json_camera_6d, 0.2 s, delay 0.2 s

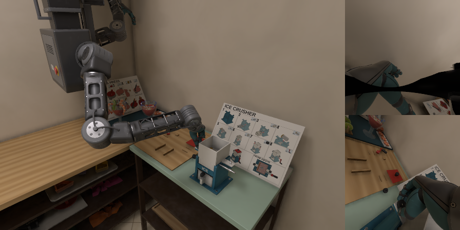R 123 143 969, 19 91 36, 28 -40 87, 17, tips 11 29 124, 25 59 125, 7 62 125, -10 42 56. L -339 -696 1516, 0 91 42, -77 27 -58, 96, tips 15 12 123, 21 -106 124, 4 -106 125, -13 -107 122. Base. Camera 1551, 0 -91 -42
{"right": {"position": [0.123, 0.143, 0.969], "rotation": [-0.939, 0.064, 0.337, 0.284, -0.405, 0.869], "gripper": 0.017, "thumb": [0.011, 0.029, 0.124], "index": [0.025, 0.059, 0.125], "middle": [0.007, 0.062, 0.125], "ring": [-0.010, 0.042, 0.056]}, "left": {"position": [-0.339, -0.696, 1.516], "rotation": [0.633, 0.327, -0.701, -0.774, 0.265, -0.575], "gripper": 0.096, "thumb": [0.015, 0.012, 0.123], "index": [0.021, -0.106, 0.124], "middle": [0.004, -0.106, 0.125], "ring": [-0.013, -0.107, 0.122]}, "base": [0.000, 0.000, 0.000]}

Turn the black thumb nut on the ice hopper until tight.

{"right": {"position": [0.126, 0.142, 0.969], "rotation": [-0.848, -0.026, 0.529, 0.500, -0.367, 0.784], "gripper": 0.001, "thumb": [0.023, 0.061, 0.111], "index": [0.022, 0.046, 0.120], "middle": [0.006, 0.047, 0.118], "ring": [-0.010, 0.043, 0.056]}, "left": {"position": [-0.339, -0.696, 1.516], "rotation": [0.633, 0.327, -0.702, -0.774, 0.266, -0.575], "gripper": 0.096, "thumb": [0.015, 0.012, 0.123], "index": [0.021, -0.106, 0.124], "middle": [0.004, -0.106, 0.125], "ring": [-0.013, -0.107, 0.122]}, "base": [0.000, 0.000, 0.000]}
